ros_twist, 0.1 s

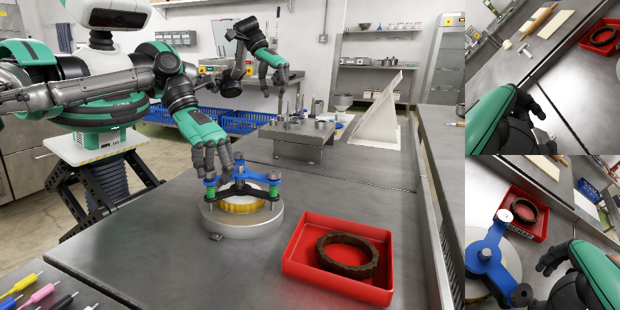R 562 -102 129, 0 0 -100, 100 -8 0, 39, tips 13 19 125, 23 73 126, 7 73 126, -10 41 64, -22 40 58. L 489 282 238, 7 -1 -100, -100 6 -7, 20, tips 15 -23 124, 15 -71 126, 6 -44 74, -10 -41 66, -22 -39 59. Base. Camera 905 -506 369, -55 76 -35, 81 58 0

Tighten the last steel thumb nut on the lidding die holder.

right_twist: {linear: {x: 0.005, y: 0.134, z: 0.001}, angular: {x: -0.01, y: 0.03, z: 0.45}}
right_gripper: {position: 0.038}
right_thumb: {thumb_x: 0.000, thumb_y: 0.000, thumb_z: 0.000}
right_index: {index_x: 0.000, index_y: 0.000, index_z: 0.000}
right_middle: {middle_x: 0.000, middle_y: 0.000, middle_z: 0.000}
right_ring: {ring_x: 0.000, ring_y: 0.000, ring_z: 0.017}
right_little: {little_x: 0.000, little_y: 0.000, little_z: 0.000}
left_twist: {linear: {x: 0.000, y: 0.000, z: 0.000}, angular: {x: 0.00, y: 0.00, z: 0.00}}
left_gripper: {position: 0.020}
left_thumb: {thumb_x: 0.000, thumb_y: 0.000, thumb_z: 0.000}
left_index: {index_x: 0.000, index_y: 0.000, index_z: 0.000}
left_middle: {middle_x: 0.000, middle_y: 0.000, middle_z: 0.000}
left_ring: {ring_x: 0.000, ring_y: 0.000, ring_z: 0.000}
left_little: {little_x: 0.000, little_y: 0.000, little_z: 0.000}
cmd_vel: {linear: {x: 0.000, y: -0.001}, angular: {z: -0.01}}
